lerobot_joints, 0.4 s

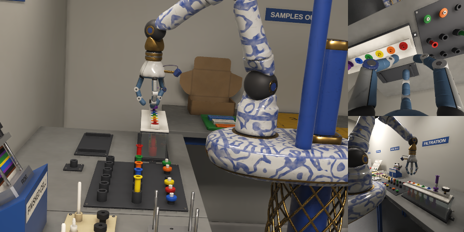R joints -41 19 -61 118 20 54 -72, 423 -80 201, 0 -1 -100, 75 66 -1, 37, tips 0 -26 147, 23 13 146, -23 13 146. Torso joints 567. Base. Camera 450 1570 512, -7 -98 -21, -100 5 7
{"j1.pos": -40.6, "j2.pos": 19.1, "j3.pos": -60.9, "j4.pos": 118.1, "j5.pos": 19.8, "j6.pos": 54.1, "j7.pos": -72.4, "grip.pos": 26, "thumb_x.pos": 0.0, "thumb_y.pos": -26.5, "thumb_z.pos": 146.6, "index_x.pos": 22.9, "index_y.pos": 13.3, "index_z.pos": 146.5, "middle_x.pos": -22.7, "middle_y.pos": 13.2, "middle_z.pos": 146.4, "t1.pos": 567.4, "forward.pos": 0.0, "left.pos": 0.0, "turn_left.pos": 0.0}

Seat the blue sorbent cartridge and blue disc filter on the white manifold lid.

{"j1.pos": -51.9, "j2.pos": 21.3, "j3.pos": -57.1, "j4.pos": 119.8, "j5.pos": 22.3, "j6.pos": 50.8, "j7.pos": -64.5, "grip.pos": 26, "thumb_x.pos": 0.0, "thumb_y.pos": -26.0, "thumb_z.pos": 146.5, "index_x.pos": 23.3, "index_y.pos": 12.9, "index_z.pos": 146.4, "middle_x.pos": -23.0, "middle_y.pos": 12.8, "middle_z.pos": 146.3, "t1.pos": 567.2, "forward.pos": -0.1, "left.pos": 0.1, "turn_left.pos": 0.0}
